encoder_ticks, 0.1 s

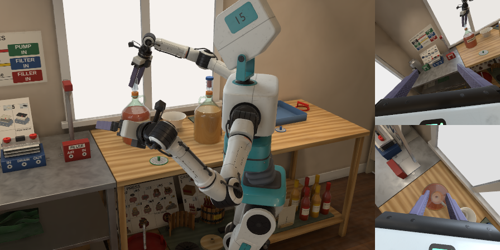R joints 106 36 -87 49 -98 88 25, 679 -383 339, 37 -9 -92, -22 -98 0, 53. L joints 5 66 52 91 116 -90 118, 426 482 452, 73 -63 -27, -67 -61 -41, 128. Torso joints 385. Base. Camera -25 1582 950, 19 -91 -38, -98 -21 1
3258,2460,1059,2607,932,3047,2330,53,2106,2794,2642,3079,3365,1020,3392,128,385,0,0,2048

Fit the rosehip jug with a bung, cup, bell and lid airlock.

3286,2465,1064,2618,935,3079,2333,41,2106,2793,2643,3079,3364,1019,3392,128,385,0,0,2048
